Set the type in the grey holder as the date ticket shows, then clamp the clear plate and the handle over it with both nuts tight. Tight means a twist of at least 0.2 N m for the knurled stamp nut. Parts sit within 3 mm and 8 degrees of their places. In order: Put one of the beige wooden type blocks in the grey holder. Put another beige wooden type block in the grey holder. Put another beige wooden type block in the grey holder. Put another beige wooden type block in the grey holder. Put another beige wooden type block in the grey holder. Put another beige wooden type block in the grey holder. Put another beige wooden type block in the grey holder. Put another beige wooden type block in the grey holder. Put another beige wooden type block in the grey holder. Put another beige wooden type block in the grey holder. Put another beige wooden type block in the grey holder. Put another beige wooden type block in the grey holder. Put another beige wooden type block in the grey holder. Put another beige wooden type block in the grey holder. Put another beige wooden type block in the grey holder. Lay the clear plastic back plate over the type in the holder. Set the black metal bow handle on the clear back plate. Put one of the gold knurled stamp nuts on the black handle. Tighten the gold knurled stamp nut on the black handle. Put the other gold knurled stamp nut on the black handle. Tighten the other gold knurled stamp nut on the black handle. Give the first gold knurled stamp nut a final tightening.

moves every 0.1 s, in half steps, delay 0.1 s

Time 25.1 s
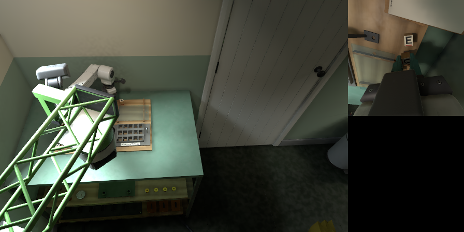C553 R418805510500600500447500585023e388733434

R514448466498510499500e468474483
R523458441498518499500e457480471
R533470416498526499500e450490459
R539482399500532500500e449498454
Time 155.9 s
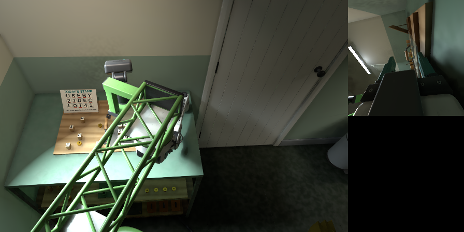C553 R473806498400505491505600500053e511781422

R500500500500500493500
R500500500502500494469
R500500500502500494500
R500500500500500493474
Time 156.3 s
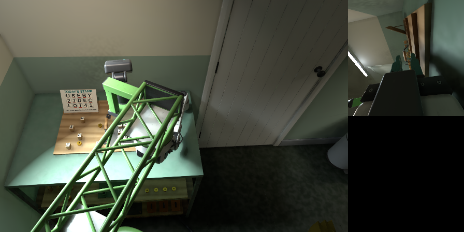C553 R473806498401509491509600501017e511782422

R500500500500500493500
R498500499502500494500
R498500499501500496500
hold
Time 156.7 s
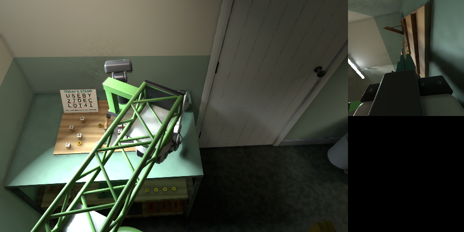C553 R473806498401514491514599501005e511782421

hold
R501490498501500503500
R501478496500500507500
R500462493499500512500
R502452487499500516500
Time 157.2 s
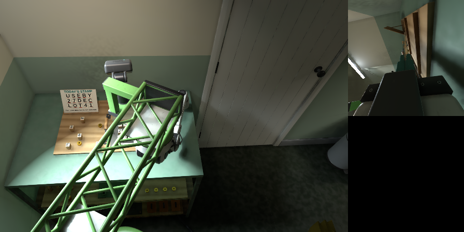C553 R473804497401511491511599501005e511783420

R504452476499500516500
R504458462499502516500
R506472444
R508484431
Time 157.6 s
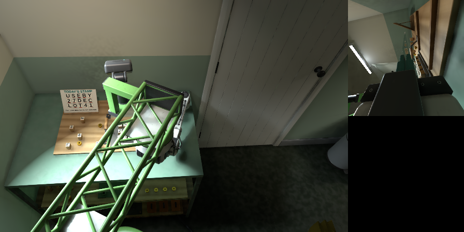C553 R474795493400502492502600501005e510786414

R508492423499498504500
R509498419
R508502421
R510504425e489522434
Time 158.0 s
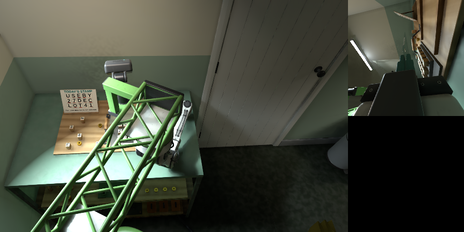C553 R476793475400500492500600500005e505795396

R509510436e499516441
R506514451e504510452
R502516468e502506468
R501514481e501502481
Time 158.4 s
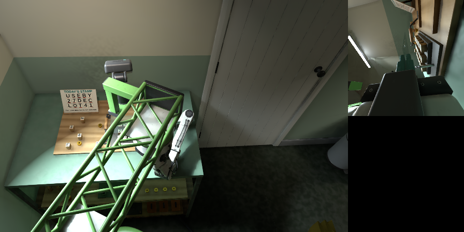C553 R477796462400500492500600500005e505798386

R498508492e501500491
hold
hold
hold
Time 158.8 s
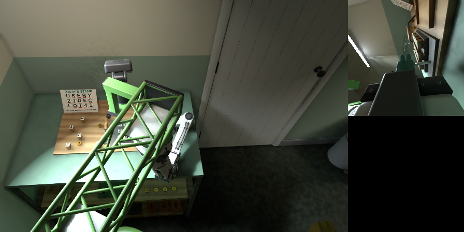C553 R477798461400500492500600500005e505798385

hold
R500504500498500503500
R498512499
R498518499
R499520497
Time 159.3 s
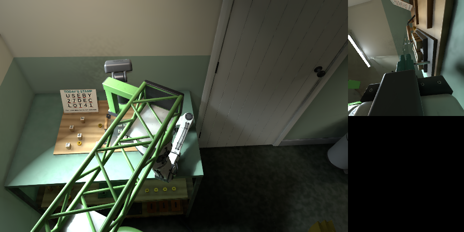C553 R477799461400499492499600499005e505798385

R501522498
R500524500
R500522500
R500516500
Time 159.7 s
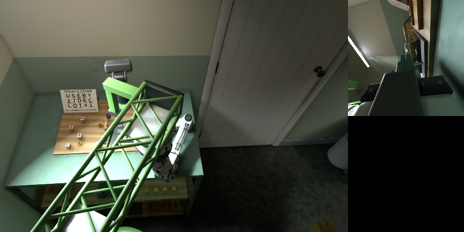C553 R477804460400499492499600500005e505798385

R500508500
hold
hold
hold
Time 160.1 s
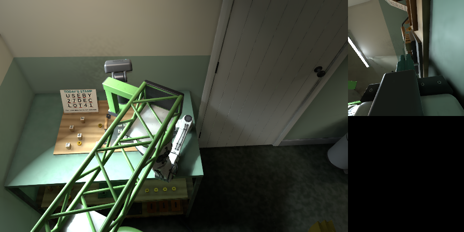C553 R477806461400499492499600500005e505798385

hold
R500500500500500500511
hold
hold
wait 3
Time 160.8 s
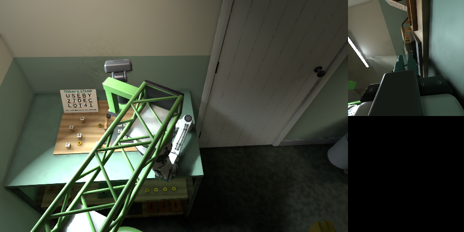C553 R477806461400499492499600500016e505798385

hold
hold
R507498512
R516498526
R527498545
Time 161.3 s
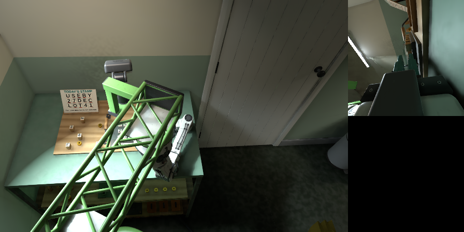C553 R479806463400499492499600500016e508797388

R535494560
R532482567
R522470568501502496513
R501460552502502487500e531478536
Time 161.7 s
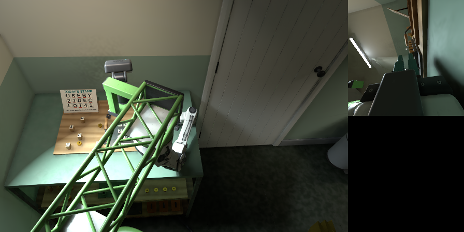C553 R485803477400500492500600500016e518791400

R479452534501500477500e515490517
R453454516502500461500
R427462504504500447500
R408474486505502438500
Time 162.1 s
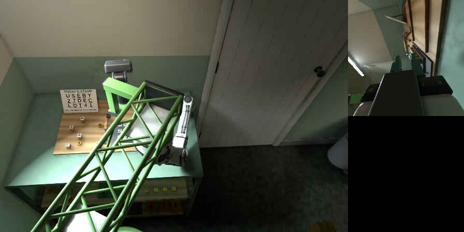C553 R475794481404527491527596502029e518790402

R399484475507502432500
R394492467507500430500
R395494466507500430500e480490533
R396496464507500430500e507470561
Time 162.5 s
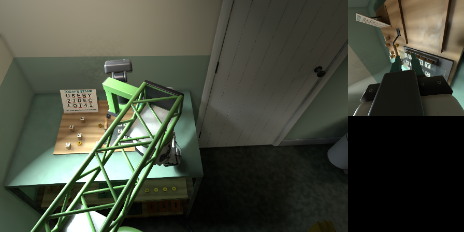C553 R453792475430571494571570506029e512791405

R400498462507500430500e527442596
R403498461507500430500e513418627
R408498462505500431500e464410632
R411498464505500443500e434406622
